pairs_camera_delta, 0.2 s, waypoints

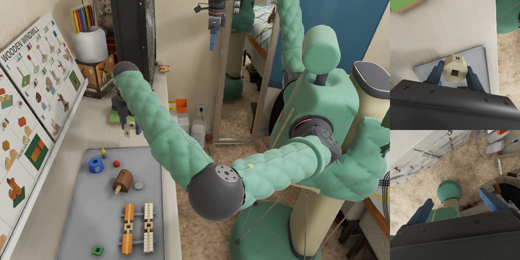R 84 -396 1298, -4 79 61, 15 -60 79, 110. L -228 -7 1030, -5 79 61, 91 29 -31, 51. Base. Camera 1714, 5 -79 -61

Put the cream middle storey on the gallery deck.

R: position x=-1 y=+0 z=+2 rotation rx=-0.1 ry=+0.0 rz=+0.0 | L: position x=-13 y=-51 z=+20 rotation rx=+0.3 ry=-5.2 rz=-4.1 grip=-8 | base forward=+0 left=+0 turn_left=+0.0
